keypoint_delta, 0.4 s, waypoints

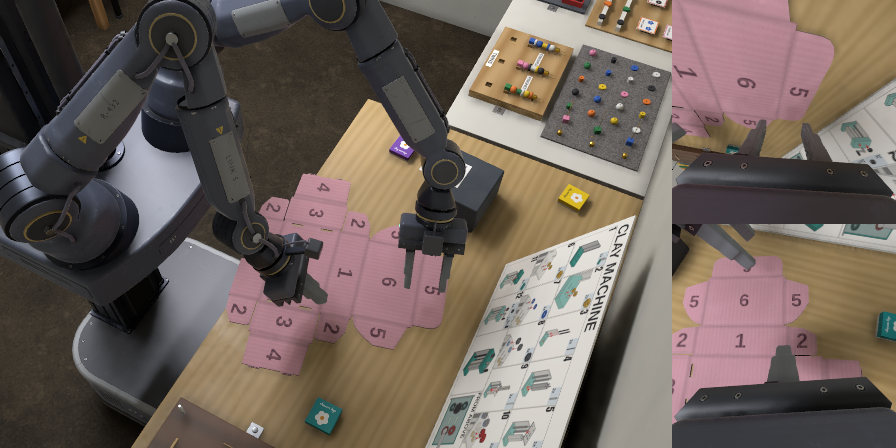R -28 1060 569, 53 85 -7, -13 0 -99, 0. L 158 1052 593, -7 87 -49, 99 1 -12, 50. Base. Camera 1896, 0 83 56, 100 0 0

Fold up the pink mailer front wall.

R498504514503499499503498499 L499501501501499499501499499 B500500500
